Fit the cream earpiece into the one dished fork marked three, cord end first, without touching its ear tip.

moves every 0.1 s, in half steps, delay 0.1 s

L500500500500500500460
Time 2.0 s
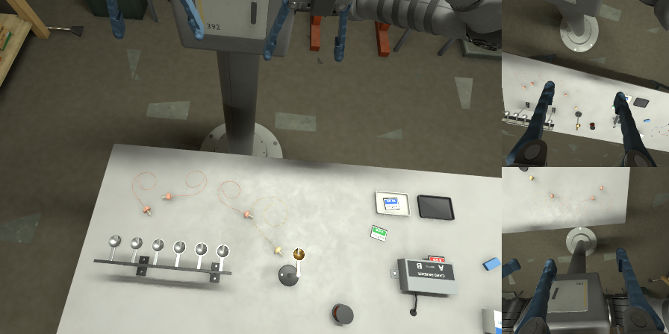C568 R462594352500600500400500500124e386557373 L528607353500600500600500500124e603577348

L510506497506490506460e521514510
L523516492515474517460e552540524
L539528485528452528500
L548540476539432535500
L546550468549418534460
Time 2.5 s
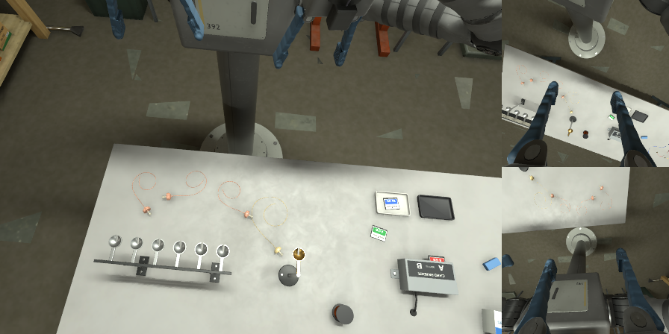C568 R462594352500600500400500500124e386557373 L532610352489599509598510518098e610583351

L539556461554412528460
L527560456558410522467
L516562449559410515500
L506566445561408507500
L495568440560408501500
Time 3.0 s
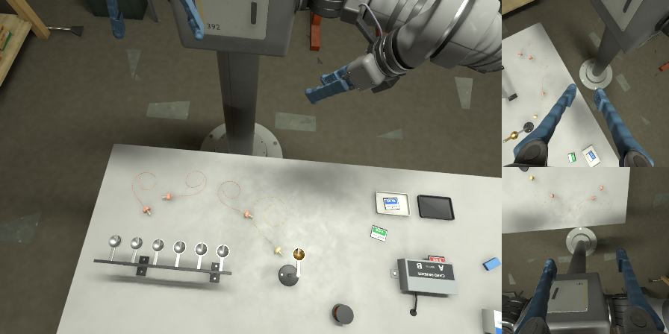C568 R462594352500600500400500500124e386557373 L539622343457585530563504577038e627606361

L487570437558410496500
L479572433558410492500
L475576432555410486500
L468578428555410482500
L464578427552412478500
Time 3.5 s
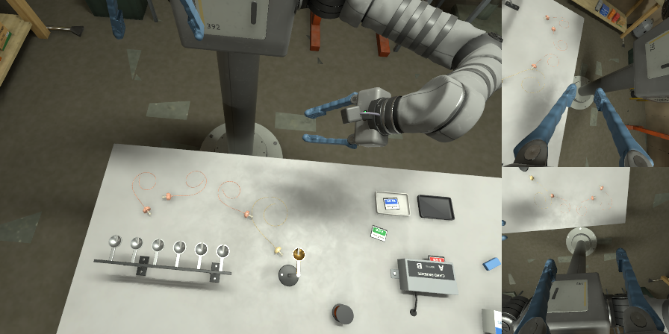C568 R462594352500600500400500500124e386557373 L535637329441574530502463593038e629617365

L460580423548412476500
L458580423546412472500
L458582421542412469500
L458584421539412465500
L460584419535412461500
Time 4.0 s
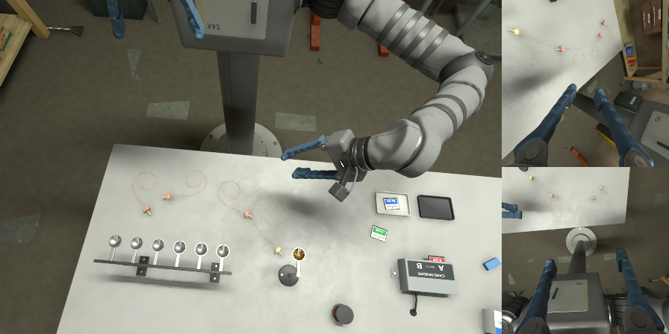C568 R462594352500600500400500500124e386557373 L526655313440578518441441555038e624623359

L462584419529410458500
L463584417525410454500
L465584416518410452500
L470584418514412449500
L476584418508412447500
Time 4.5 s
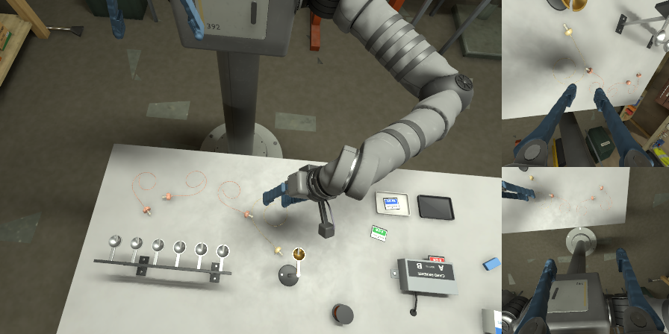C568 R462594352500600500400500500124e386557373 L519673295460592503408461492038e611626346

L484584417502412444500
L490576423494418444500
L497566430490428447500
L500548446487446457500
L503532462488462469500
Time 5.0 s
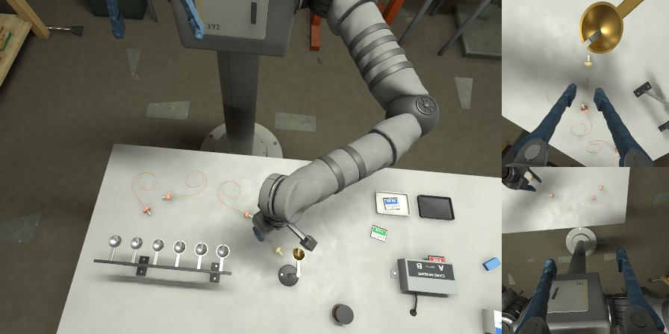C568 R462594352500600500400500500124e386557373 L516690279500600492421495439038e588625331

L502516478490478481500
L501508490
hold
L500500498
hold
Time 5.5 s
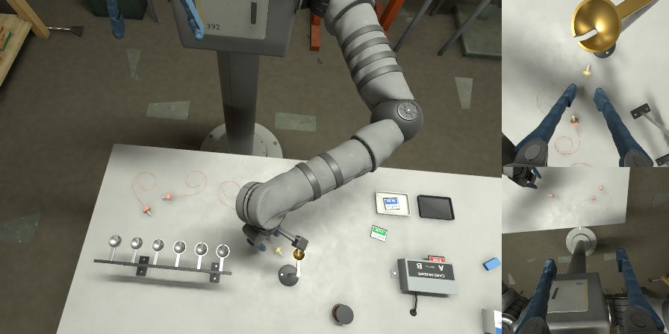C568 R462594352500600500400500500124e386557373 L516694275512598488430500429038e579624328

L500500500
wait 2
L519510484500498500500
L536518467500496500500
L547528458
L545532458
L536530467
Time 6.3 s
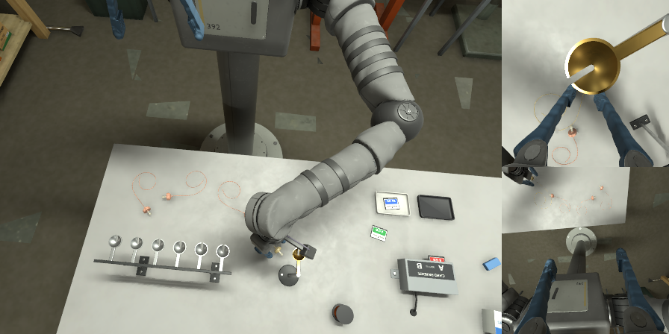C568 R462594352500600500400500500124e386557373 L521697270512599488431500428038e580625328

L524524476
L513516487
hold
L504502498
hold
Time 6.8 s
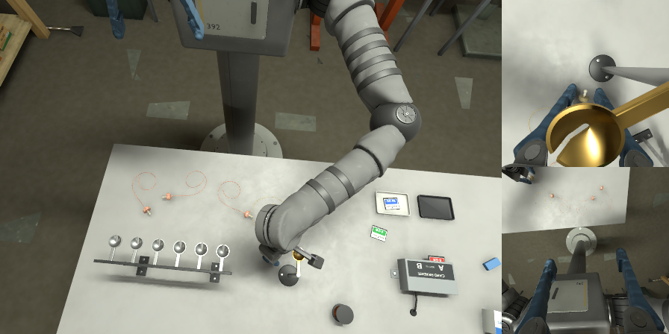C568 R462594352500600500400500500124e386557373 L525701266512599488431500428038e580628329

L502500500500500500478
L500500500
hold
hold
hold
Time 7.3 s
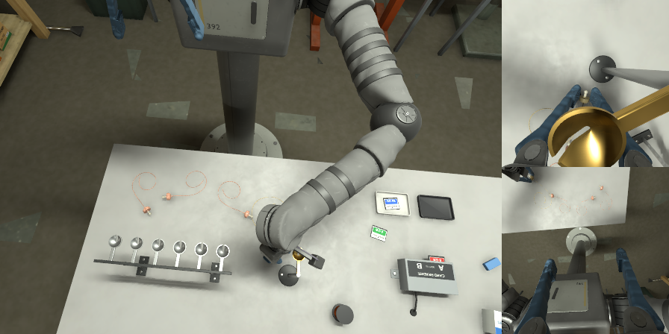C568 R462594352500600500400500500124e386557373 L526701266512599488431500428020e581628329

hold
L500500500500500500494
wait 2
L501484508
L502468520
L505444544
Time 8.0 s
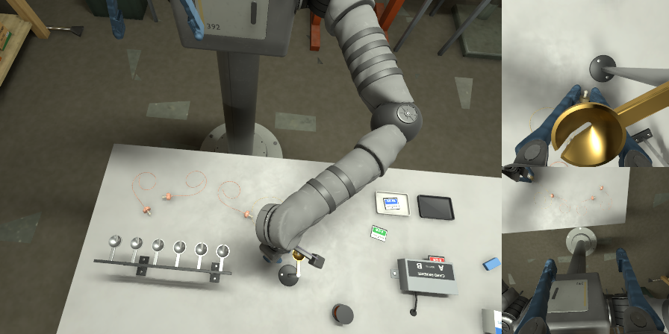C568 R462594352500600500400500500124e386557373 L526700267512598488431500428020e581627329

L507434564
L508448554
L504472532
hold
hold
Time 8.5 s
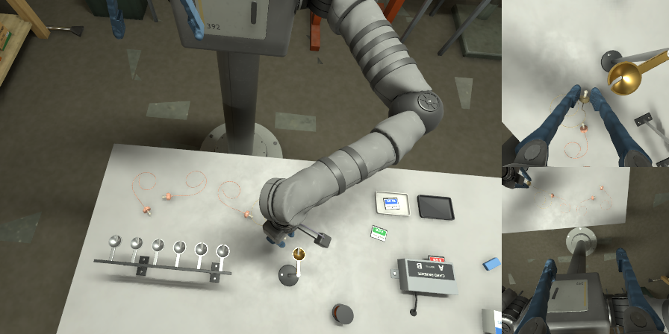C568 R462594352500600500400500500124e386557373 L527690276512598487431499428020e588621331

hold
L494490498494520494500
L485476493487542491500
L475460490477568486500
L469450486471586484500
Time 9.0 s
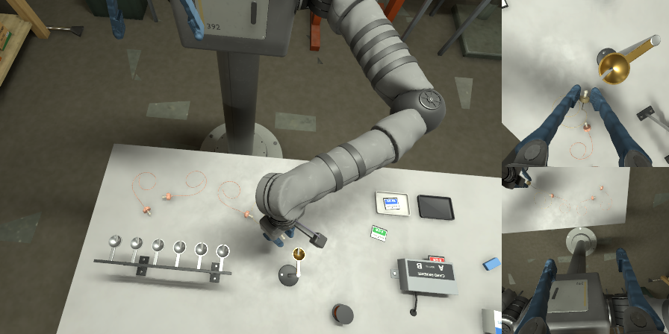C568 R462594352500600500400500500124e386557373 L526688276513597482421499439020e588620331

L463446489465596483500
L459442489463600485500
L455440489461600489500
L453438490460600495500
L449434492458600501500e576502546
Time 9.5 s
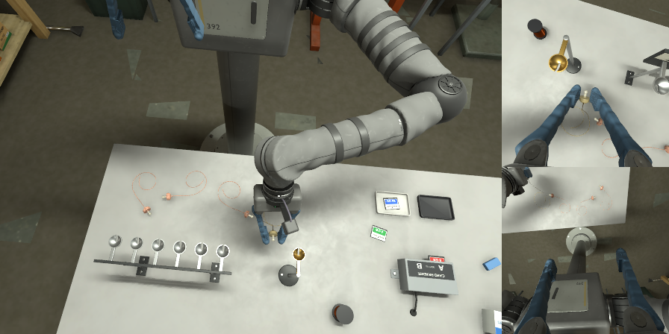C568 R462594352500600500400500500124e386557373 L517676273499587451400502505020e595613333

L447432494456600505500e580510552
L444430498457600511500
L440432501457598519500
L440432503460590527500
L442434504464582533500
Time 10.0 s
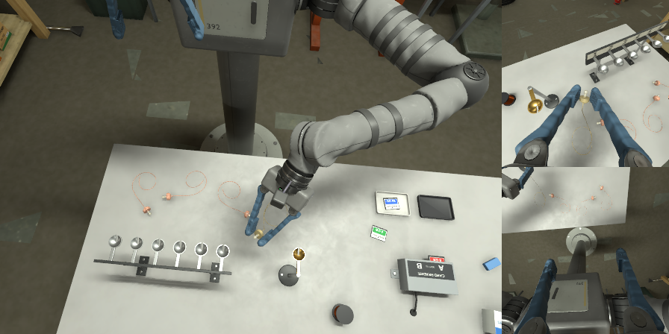C568 R462594352500600500400500500124e386557373 L505662273454568444429509570020e610615343

L444436504467570537500
L444438504471558542500e509556515
L446442504475550546500
L438444507478540554500
L425442510479528570500e462634503
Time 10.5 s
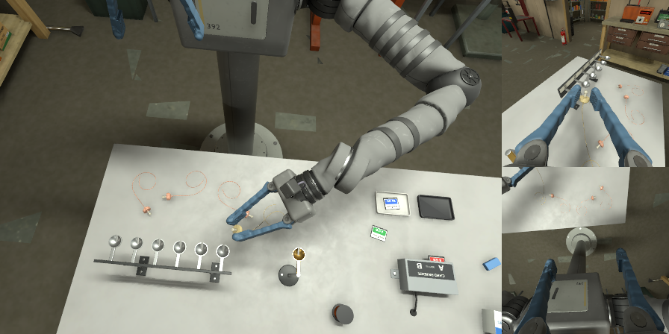C568 R462594352500600500400500500124e386557373 L493649275416540463466513593020e615624348

L415448511482506580500e447660510
L414468503488476581500e437664519
L422488498494452573500e429646520
L433508495498440554500
L447524494501434536500e425576494
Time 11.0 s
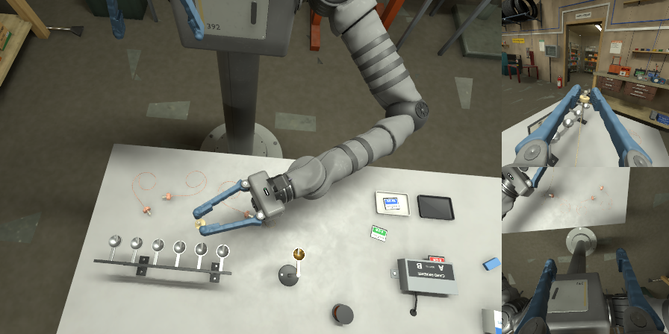C568 R462594352500600500400500500124e386557373 L475640276411489455455505589020e605652350

L455534491504434522500e406586499
L457546489505432508500e382602507
L457554487508432497500e363602513
L465550489509442491500e377580512
L475540492509458491500
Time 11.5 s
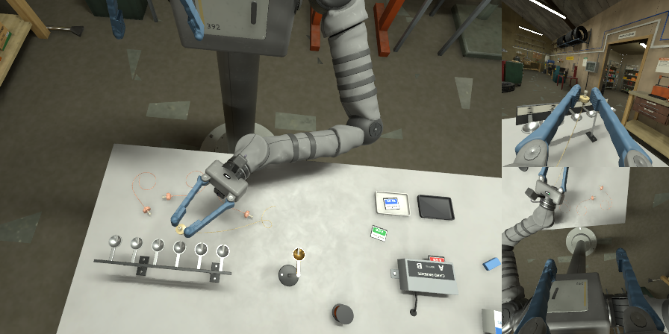C568 R462594352500600500400500500124e386557373 L465648274443481420419498558020e584671350

L486526495508476493500
hold
L496506500502496498500
hold
hold
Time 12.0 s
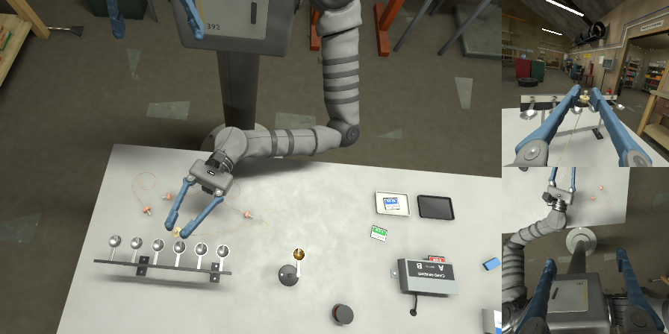C568 R462594352500600500400500500124e386557373 L463652274455486412411500546020e572678351

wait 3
L500520496
L499538492
L499544488
L499536486
L501522482
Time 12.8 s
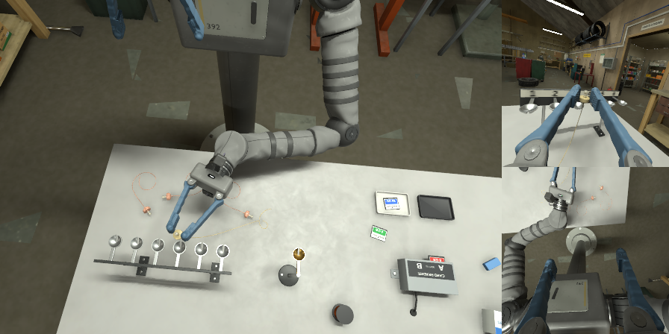C568 R462594352500600500400500500124e386557373 L463657273455486412411500546020e571679353

L498512478
L498506476
L498504476
L499508482
L501510488
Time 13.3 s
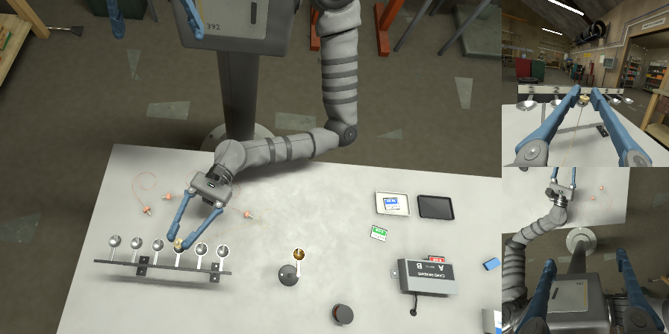C568 R462594352500600500400500500124e386557373 L462660268455486412411500546020e570679352

L502510494
L502508498
hold
hold
hold
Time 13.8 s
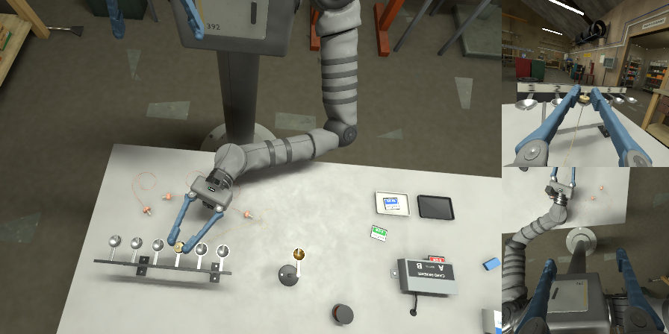C568 R462594352500600500400500500124e386557373 L463661266455486412411500546020e570679352

hold
L500502500500500500515
hold
hold
hold
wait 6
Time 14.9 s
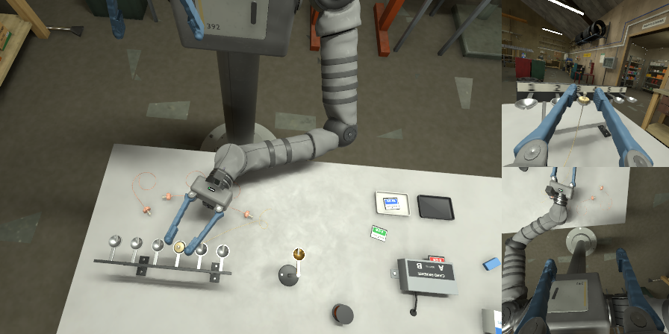C568 R462594352500600500400500500124e386557373 L462662266455486412411500546035e570679352

L500496504
L505492510
L512482525
L523472544
L533458566500500500535
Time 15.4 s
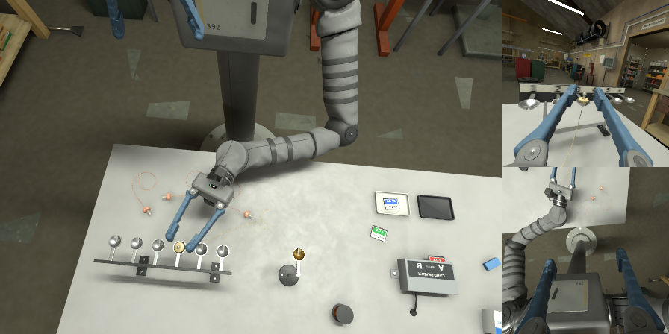C568 R462594352500600500400500500124e386557373 L464660269455486412411500546035e571679352

L543448585
L543446587
L538450577
L526460552
L514476529
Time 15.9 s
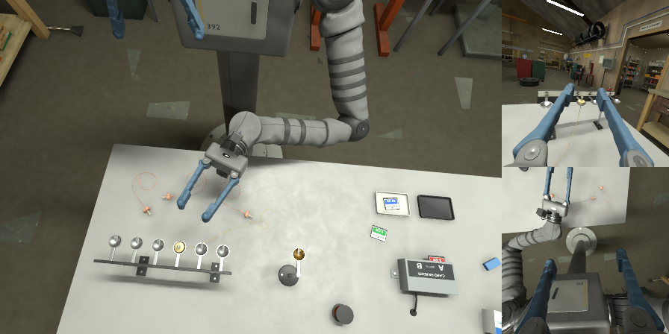C568 R462594352500600500400500500124e386557373 L472650285455486412411500546059e581680357

hold
hold
L500500500
hold
hold
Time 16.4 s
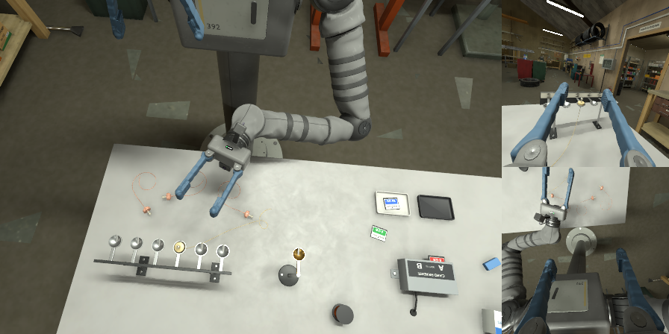C568 R462594352500600500400500500124e386557373 L473648288455486412411500546070e582680358

hold
hold
hold
hold
